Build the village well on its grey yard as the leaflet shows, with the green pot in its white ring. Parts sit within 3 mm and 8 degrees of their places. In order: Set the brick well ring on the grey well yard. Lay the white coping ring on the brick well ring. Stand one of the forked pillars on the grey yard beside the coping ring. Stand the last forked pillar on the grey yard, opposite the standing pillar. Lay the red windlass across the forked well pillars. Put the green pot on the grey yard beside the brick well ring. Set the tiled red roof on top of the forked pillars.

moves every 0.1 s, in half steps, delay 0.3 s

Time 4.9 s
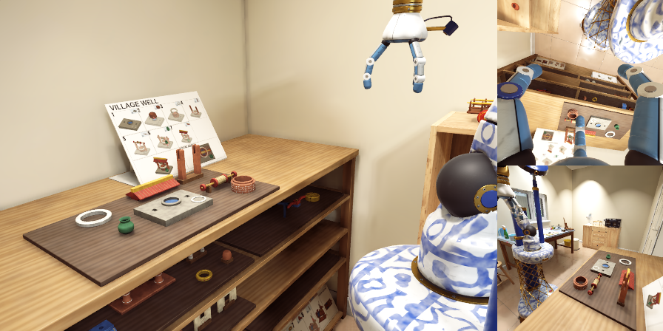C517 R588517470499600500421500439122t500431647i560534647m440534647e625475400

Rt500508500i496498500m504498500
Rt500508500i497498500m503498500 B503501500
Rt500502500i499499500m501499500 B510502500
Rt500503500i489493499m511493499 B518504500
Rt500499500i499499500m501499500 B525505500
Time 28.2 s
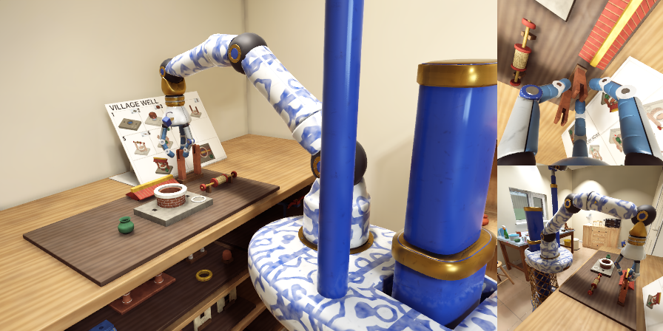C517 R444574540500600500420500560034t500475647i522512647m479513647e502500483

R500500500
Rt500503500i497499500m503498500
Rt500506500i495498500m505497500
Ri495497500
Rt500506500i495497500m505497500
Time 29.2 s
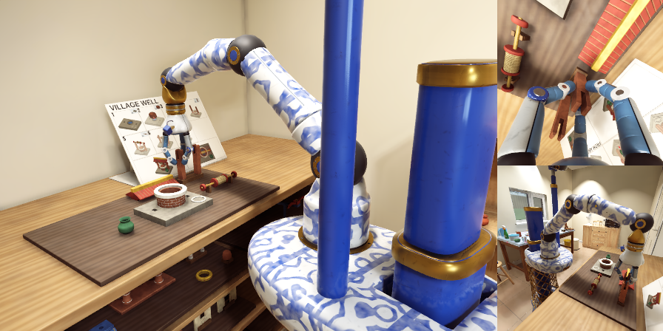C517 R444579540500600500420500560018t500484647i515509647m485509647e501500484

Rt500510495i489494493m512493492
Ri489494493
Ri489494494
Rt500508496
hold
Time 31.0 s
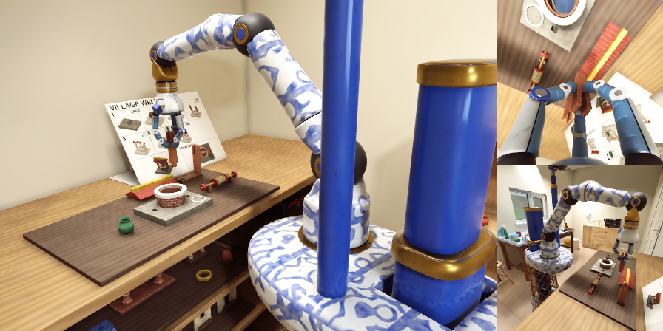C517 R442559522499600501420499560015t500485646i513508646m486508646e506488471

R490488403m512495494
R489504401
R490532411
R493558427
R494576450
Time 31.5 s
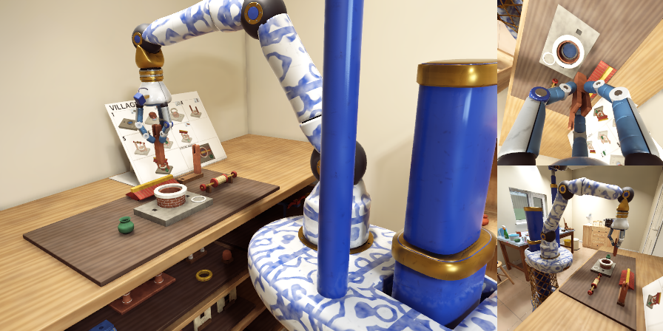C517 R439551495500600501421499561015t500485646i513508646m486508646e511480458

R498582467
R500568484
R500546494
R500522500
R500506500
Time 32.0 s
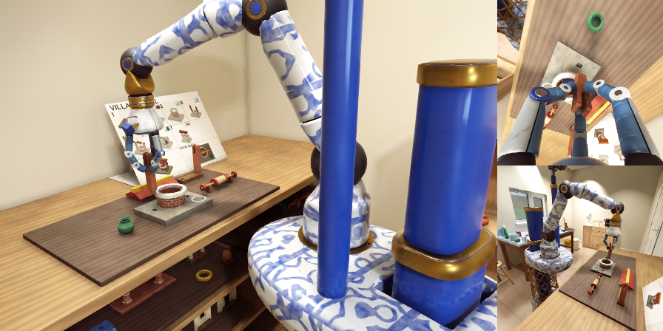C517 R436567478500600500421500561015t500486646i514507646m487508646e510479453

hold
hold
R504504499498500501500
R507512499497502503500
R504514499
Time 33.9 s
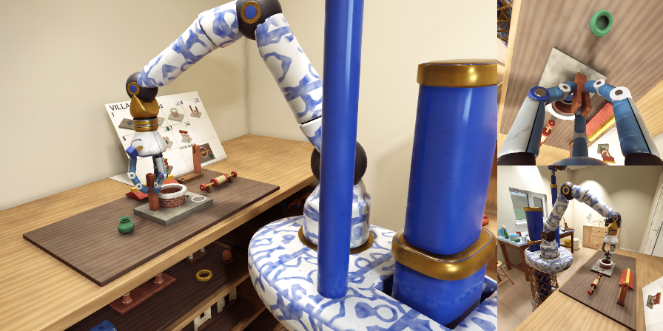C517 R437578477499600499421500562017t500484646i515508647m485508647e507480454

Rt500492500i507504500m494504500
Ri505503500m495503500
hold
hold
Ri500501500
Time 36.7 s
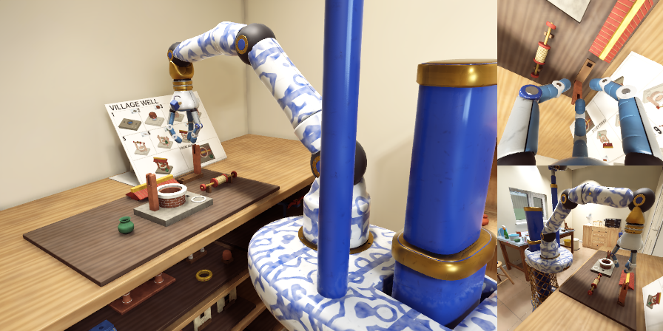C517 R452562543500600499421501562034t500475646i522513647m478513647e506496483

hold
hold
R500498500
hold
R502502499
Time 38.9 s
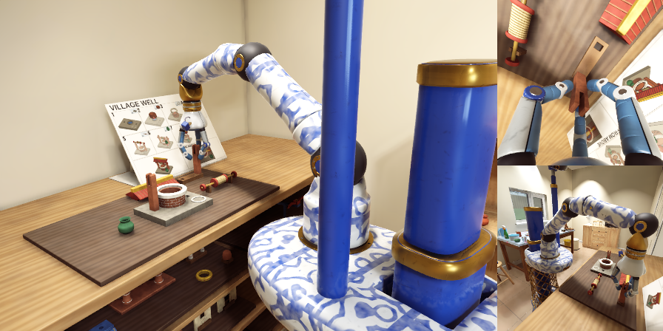C517 R455579554500600500420500560024t500480646i518510647m483510647e505505491

Rt500503498i495497497m506497497
Rt500507496i491494494m510494494
Rt500509495i488493493m512493493
Rt500508496i489494494
Rm511494494
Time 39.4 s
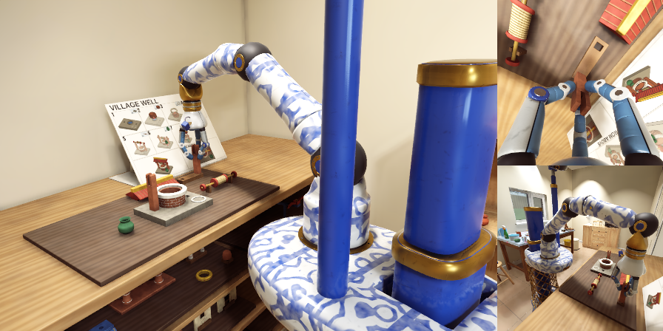C517 R455579554500600500420500560018t500483647i515509647m486508647e505505491

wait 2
R500488500
R500476497
R500468484
R501466467
R500470436
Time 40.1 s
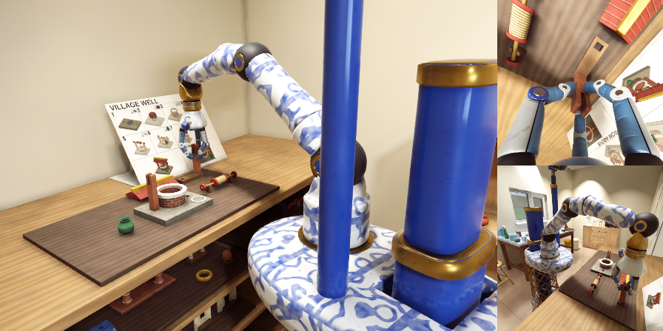C517 R455578554500600500420500560015t500485646i514508646m487507646e505504491

R498474409
R499480395
R501488394499502498500
R501494394
R499500392
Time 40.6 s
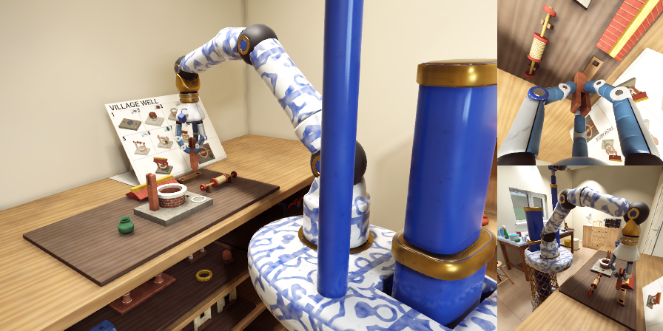C517 R455570541500600501420499560015t500485646i514508646m487507646e508493481

R499506395
R500512402
R501518428i489496495
R500520457
R500514482
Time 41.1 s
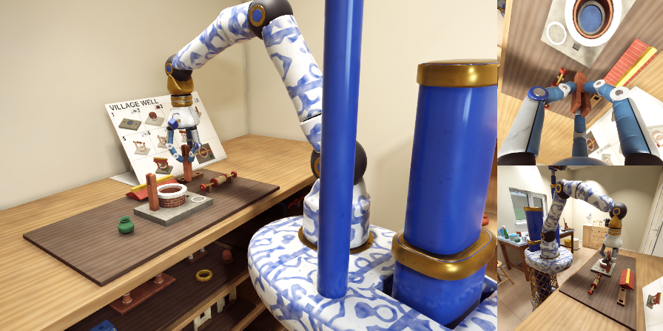C517 R454570511500600501421500561015t500485646i514508646m487507646e515480463

hold
hold
hold
R503506500501502502500
R504512499501504504500
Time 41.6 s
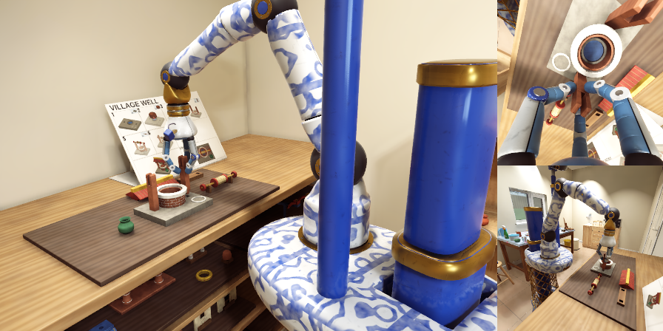C517 R454574500500600500421500561015t500485646i514508646m486507646e516478459

R503514500
R501514502
R500516500
R500514500
R500508500
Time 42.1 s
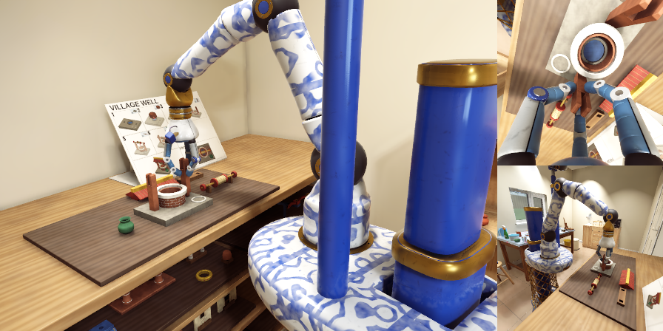C517 R455576500498600500422499562015t500485646i514508646m486507646e516478459

hold
hold
Rt500503499i495497498m506497498
Rt500500501i499500500m501500500
Rt500499500i501501500m499500500
Rt500499500i501501500m499501500
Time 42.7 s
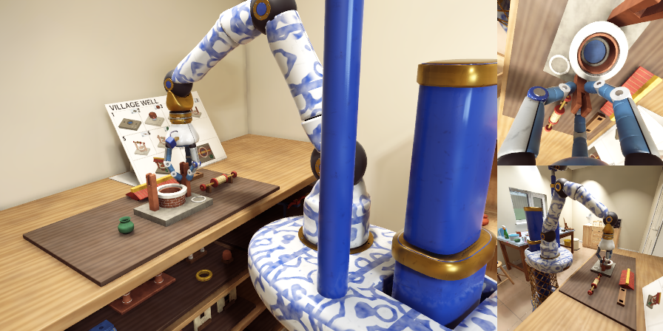C517 R454578500498600500422498562015t500485646i514508646m486507646e515478460

Rt500498499i502501499m498501499
Rt500497500i502502500m498502500
Rt500493500i506504500m493504500
Rm494504500
hold
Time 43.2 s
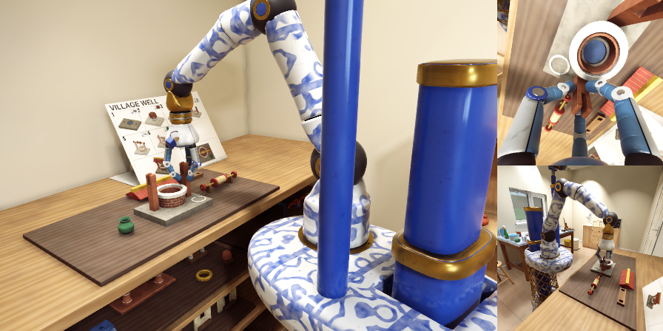C517 R454579500498600500422499562020t500482646i516509646m484508646e515478460

Rt500498500
hold
hold
R500484500
R500468500
R502456499
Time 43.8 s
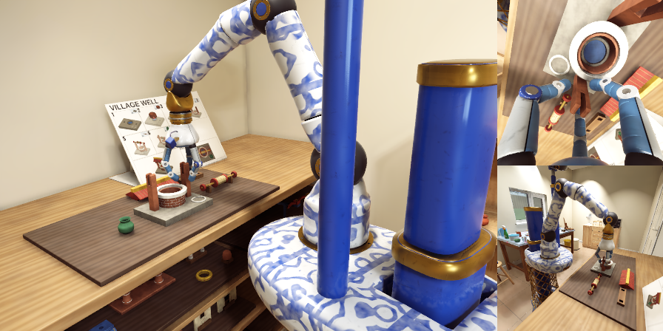C517 R454579500498600500422499562034t500476646i521513646m478512646e515478460

R501450502t500496500i503501500m497502500
R506446510t500492500i507504500m493504500
R514450525m494504500
R530478550
R546510571500500497500
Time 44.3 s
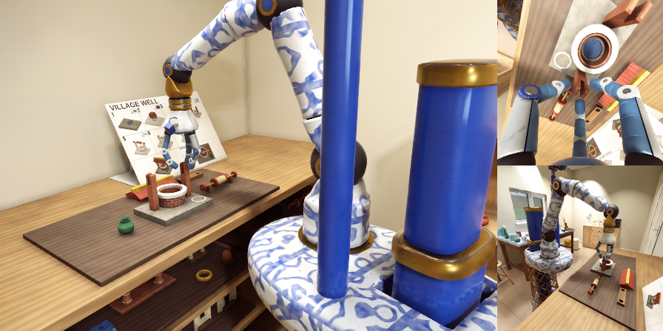C517 R455568500498600500422498562037t500474646i523513646m477513646e518477458

R552536579500498497500
R550550576
R544560570
R539564561499500498500
R527554540
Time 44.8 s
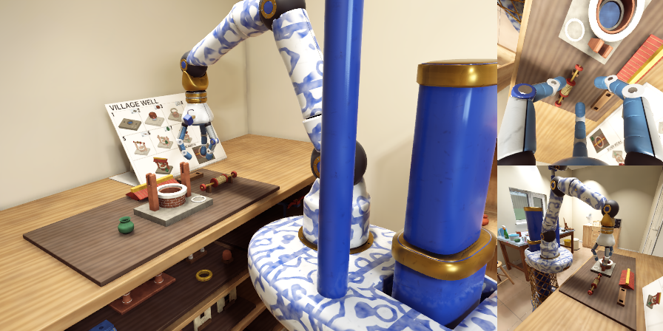C517 R465569517499600500421499562050t500468646i528517646m472517646e520477462

R515540521
R507522508503500500500
hold
hold
hold
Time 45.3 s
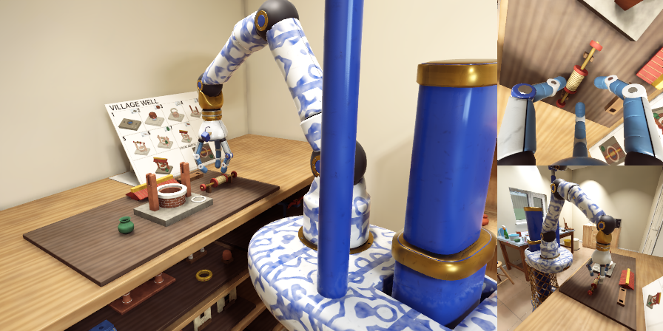C517 R473583529500600499421501562050t500467646i528517646m472517646e518482472

R500508500
R501518502500498500500
R501530502
R500536500
R500530500
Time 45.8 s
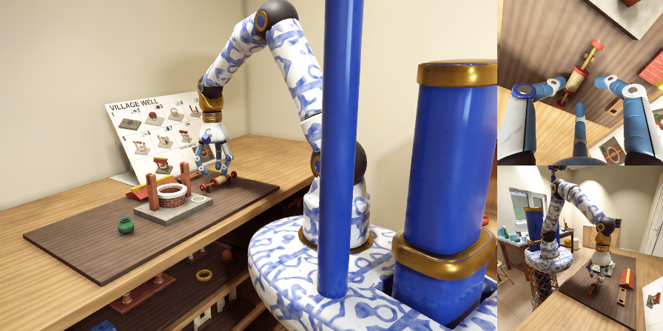C517 R473584529500600500421500561050t500467646i528517646m472517646e518483472

R502522499
R502512499
hold
hold
Rt500504500i497498500m504498500
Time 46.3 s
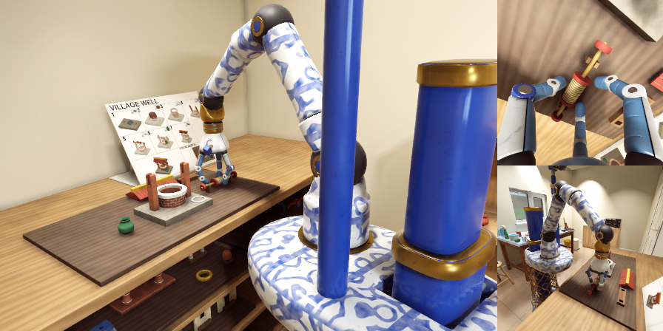C517 R474592529500600500421500561050t500467646i528517646m472517646e516485475

hold
Ri497498500m504498500
Rt500504500i497498500m504497500
Ri497498500m504497500
Rt500504500i497498500m504497500
Rt500499500i497498500m504497500
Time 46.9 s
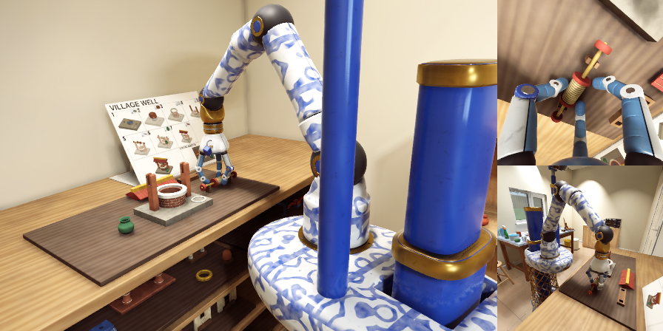C517 R474592529500600500421500561042t500471646i526515646m475515646e516485475

Ri496498500m504497500
Ri501500500m504497500
Rm504497500
Rm505497500
Rm505497500
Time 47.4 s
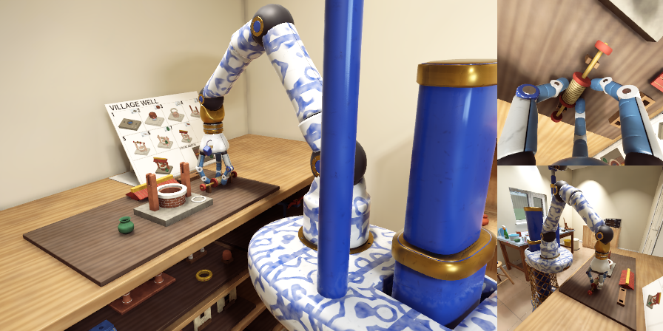C517 R473592529500600500421500561035t500471646i522513646m481511647e516485475

Rm505497500
Rt500502499i497499499m503498498
Rt500506498i493496497m506496496
Rt500510497i489494496m508494494
hold
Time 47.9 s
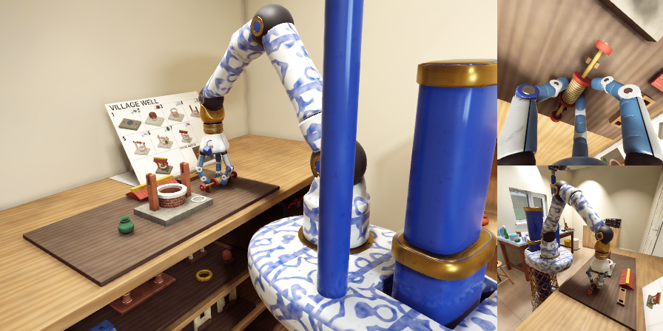C517 R474592529500600500421500561033t500471646i524514646m486509647e516485475

Ri493496498m508493496
Rm507493496
Ri498497499
hold
R500494500
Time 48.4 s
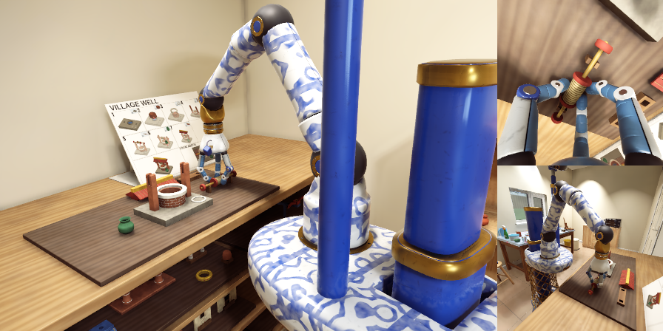C517 R474592529500600500421500561021t500474646i513510643m491509644e516485475

R500484500
R500468500
R499454498
R493438492
R486418483m503493497
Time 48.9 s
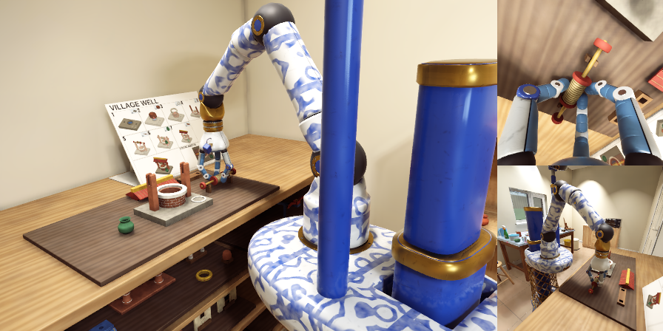C517 R473590529500600500421500561020t500473646i513509643m493509644e516485475

R474412467
R464420452
R453438440
R444454429
R441470422
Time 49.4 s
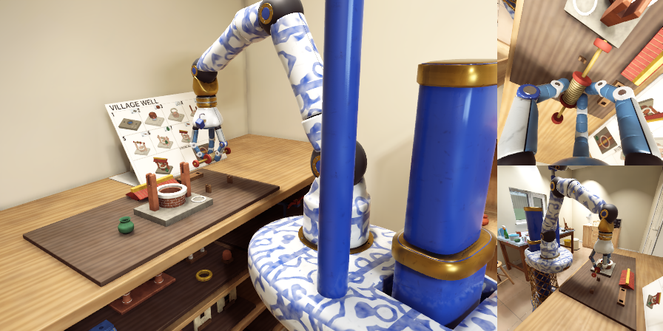C517 R469570523500600500421500561020t500473646i513509643m493509644e520479467

R438486419
R438500419
R441514422500502500500t500509497m502492498
R452524435
R469528458
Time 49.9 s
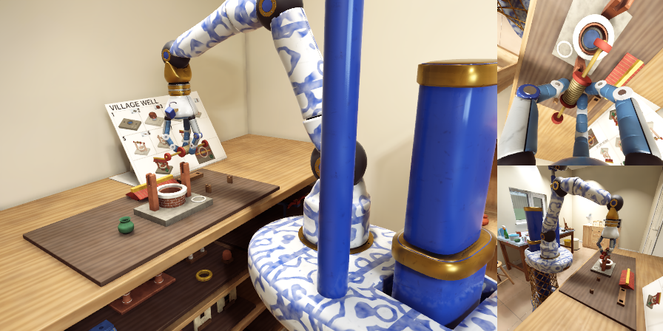C517 R453561503500600500421500561020t500473646i513509643m493509644e518477459

R485522479
R495510491
hold
hold
hold
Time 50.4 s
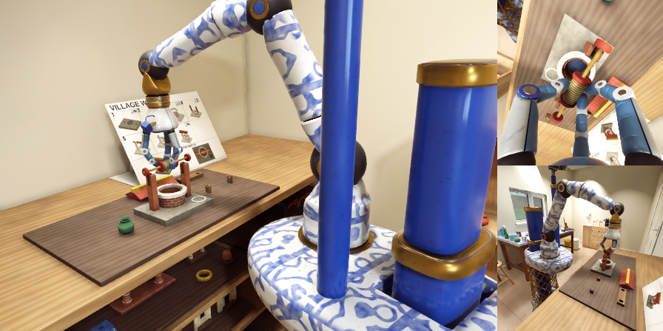C517 R444567490500600500421500562020t500473646i513509643m492508645e513478456

R501506502498500501500
R501514502
R501516502498500501500
R500516500
R500522500
R500526500
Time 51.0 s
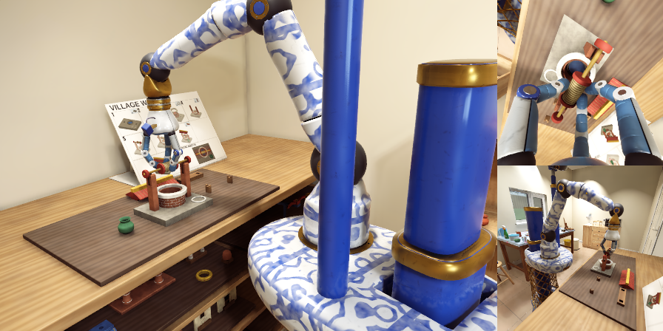C517 R444568490500600499421500562020t500473646i513509643m492508645e513478456

R500522500
R502516499
hold
R500502500
Rm502491497
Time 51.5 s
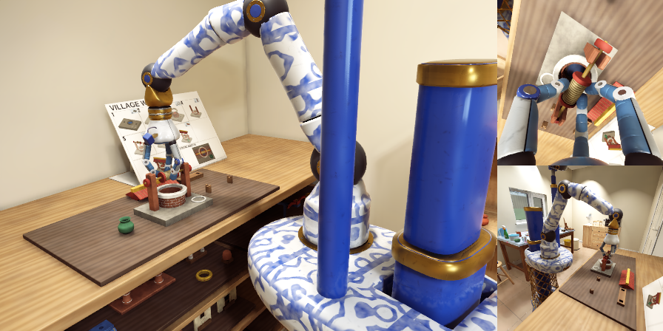C517 R444574490499600499421500562020t500473646i513509643m492508645e511480458

hold
Rt500507498i500498500m503495498
Rt500502499i500499500m501498499
Rt500499500i501500500m500501500
Rt500499500i501501500m498501500
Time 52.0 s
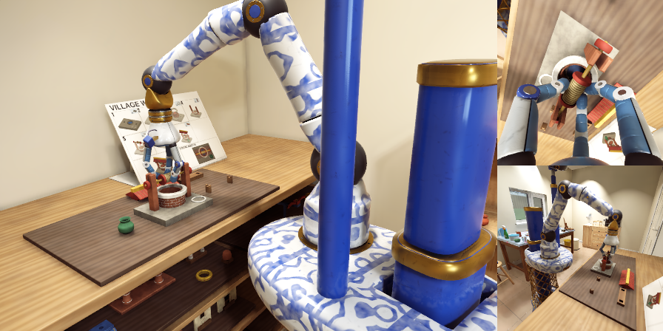C517 R444575490499600499421500562020t500473646i513509643m492508645e511480458

Rt500499500i502501500
Rt500498500i503502500m497501500
Rt500494500i507503501m492503501
Rt500493500i510505502m485506501
Rt500496500i510504503m485506502
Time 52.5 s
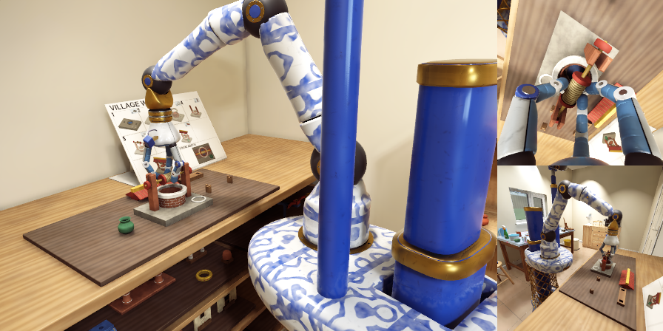C517 R444575490499600499421500562024t500471647i514510643m491510644e511480458

Rt500501500i507503502m488504501
Rt500503500i504502502
Rt500503500i503501501
hold
hold
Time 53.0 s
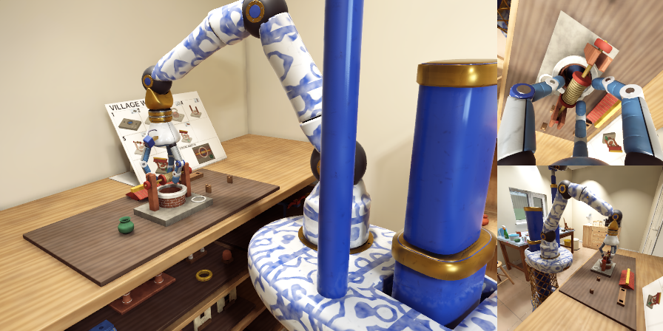C517 R444575490499600499421500562046t500466647i525515646m475516646e511480458

R500484500
R499466498t500503500i497499500m502499500
R495450491t500503499i496498499m503498499
R489444478t500512496i484491494m514491495
R474452451t500501500i499499500m500499500
R460466426502500499500t500508498i490494496m509495497
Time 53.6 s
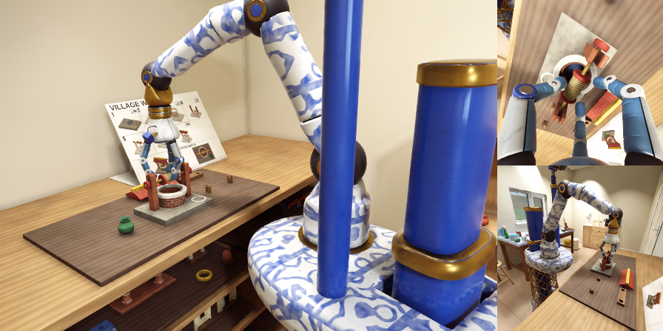C517 R443572490499600499421500562047t500469647i527515647m473516646e512479457

R452488414t500496502i506504503m495503503
R454510413i505503502
R457532416
R459550422t500498501
R468566438500498500500
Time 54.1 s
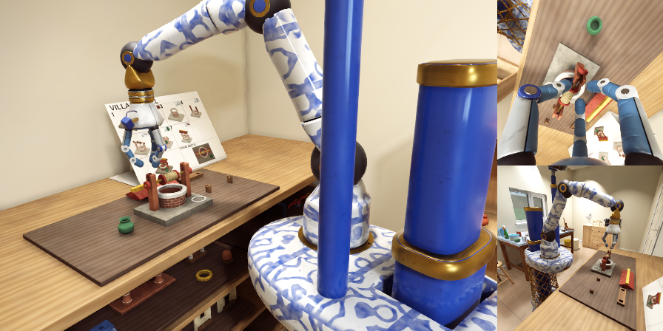C517 R435561475499600500421500562027t500477645i517510644m481511644e511478452

R476576454
R488566474
R496548490
R500524497
hold
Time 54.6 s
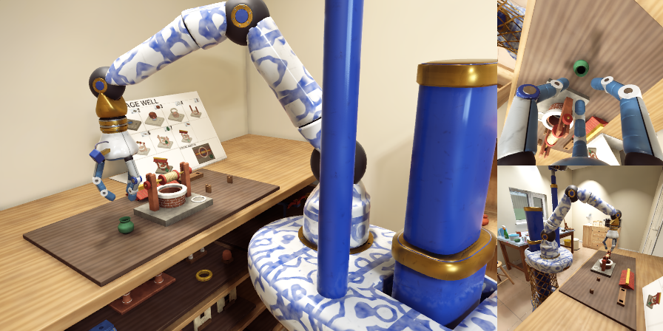C517 R425576456500600500421500561040t500472647i524514647m476514647e500484448

hold
hold
R500512500
R502526499500502500500
R502532499
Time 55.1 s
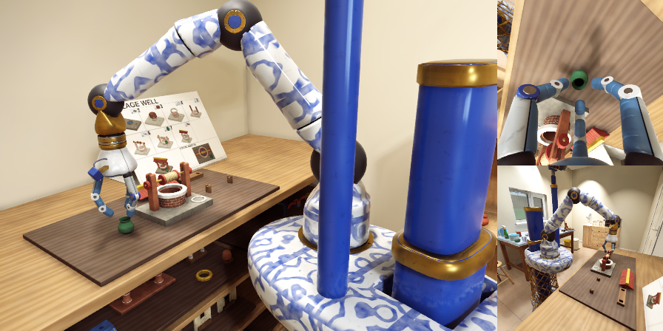C517 R424583455500600500421500561040t500472647i524514647m476514647e498485448

R502530499
R502518499
hold
hold
Rt500503500i498499500m503499500
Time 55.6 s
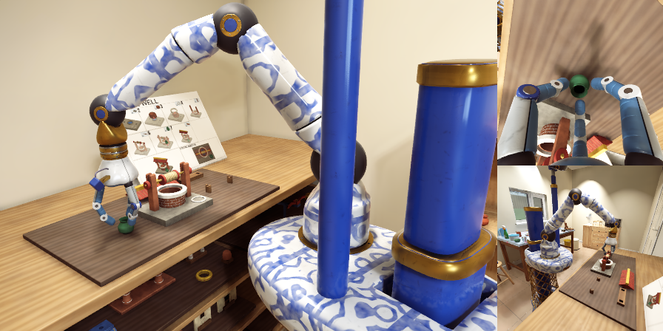C517 R424589454500600500421500562040t500472647i524514647m476514647e495487449

Rt500505500i496497500m505498500
Rt500505500m505497500
Rt500505500i496497500m504497500
Rt500505500i496498500m504497500
Rt500505500i496498500m505497500
Rt500505500i495498500m505497500
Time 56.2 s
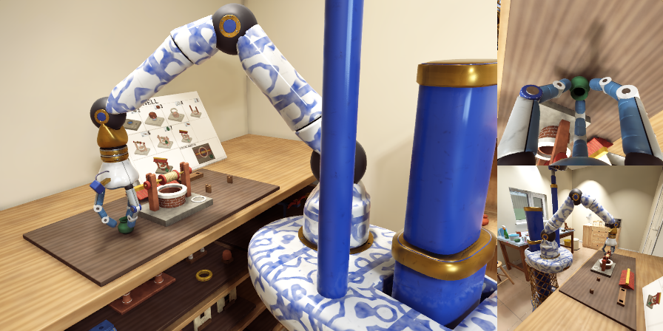C517 R424590454500600500421500562032t500476647i521512647m480512647e495487449

Rt500505500i495498500m505497500
Rt500500499i495497500m500500499
Rt500503499i498498499m504498498
Rt500506497i494496496m508495496
hold
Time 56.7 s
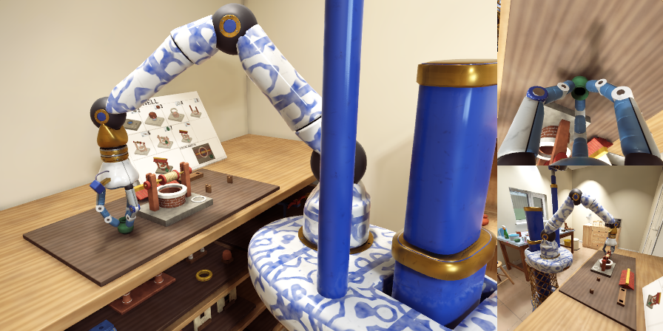C517 R425590454500600500421500562021t500482647i516509647m484509648e495487449

hold
hold
R501482502500498500500i495497498m506495497
R504460505500496500500
R512434511500490503500
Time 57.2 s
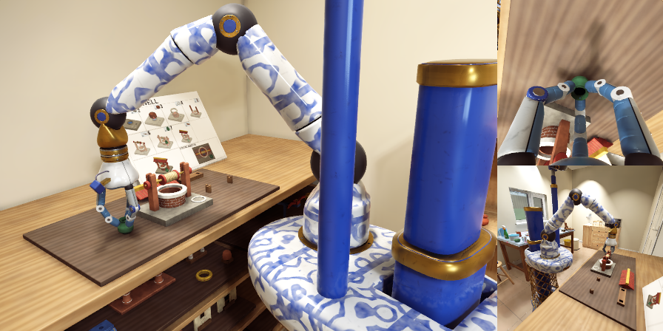C517 R424590454500600500421500562019t500483647i515509646m485509647e495487449

R524418522500482506500
R540416534500480506500
R553426546500480506500t500506497i493496497m508495496
R565442554500478506500t500507497i492496496m508494495
R573456561500478506500m509494495
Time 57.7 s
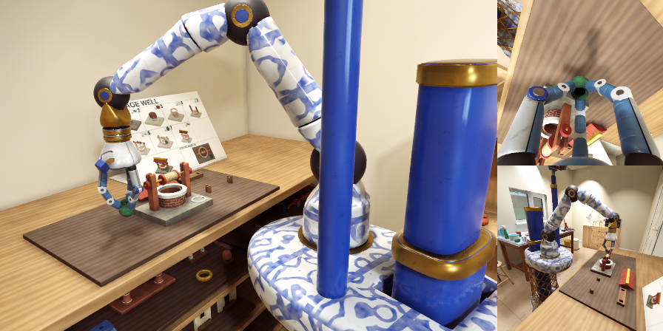C517 R427577457497600500417498555019t500483647i515509646m485509647e503482448

R576472564500480503500
R577484568501480504500
R579494570501478504500
R580504568501478504500
R576516567501482504500
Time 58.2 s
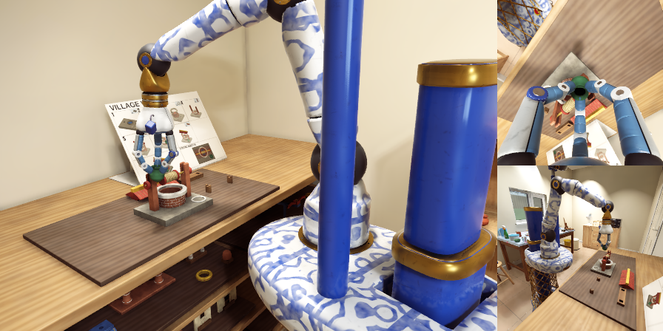C517 R445562472491600499408492537019t500483646i515509646m485509647e523473447

R567528559501486504500
R538542538501492502500
R513550518
R498552507
R494548502
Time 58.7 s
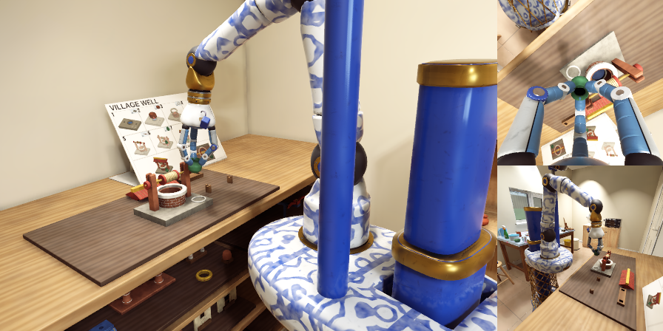C517 R466565490486599498403486520018t500483646i515509646m485509647e534470446

R492540499
R492532499
R493526501
R493522501
R496514501
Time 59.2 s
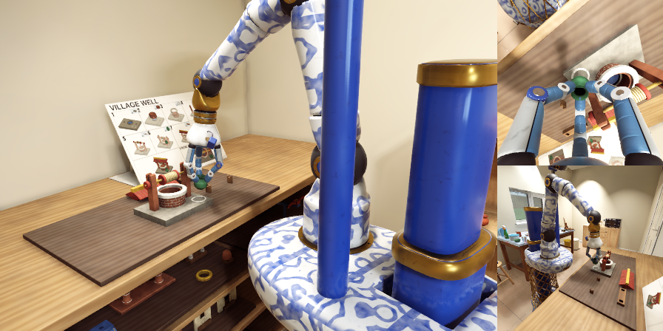C517 R466578492486599498403487519018t500483646i515509646m485509647e529472451

hold
hold
hold
R498504501
R497508503
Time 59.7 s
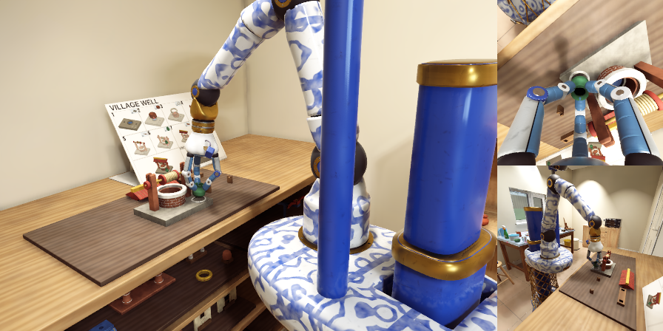C517 R465583493486599498403487519018t500483646i515509646m485509647e526473454

R498508501
R500508500
hold
R500502500
Rm508493496
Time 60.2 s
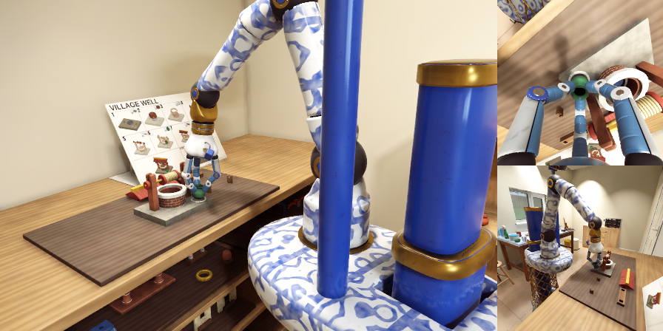C517 R464585493486599498403487519018t500483646i515509646m485509647e525474455

hold
Rt500505498i494496497m506495497
Rt500502499i498499499m502499499
Rt500499500i501500500m500501500
Rt500499500i502501500m499501500
